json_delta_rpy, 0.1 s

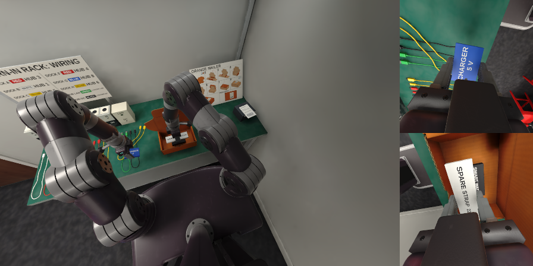R 435 -12 911, 1 0 -100, 100 -1 1, 42. L 411 269 924, 1 0 -100, -100 1 -1, 54. Base. Camera 7 -20 1653, 48 -16 -86, -32 -95 0

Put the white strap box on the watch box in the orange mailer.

{"right": {"position": {"x": 8.3, "y": -0.6, "z": -12.0}, "rotation": {"roll": 0.1, "pitch": 0.5, "yaw": -0.5}, "grip": 0.35}, "left": {"grip": 0.47}}
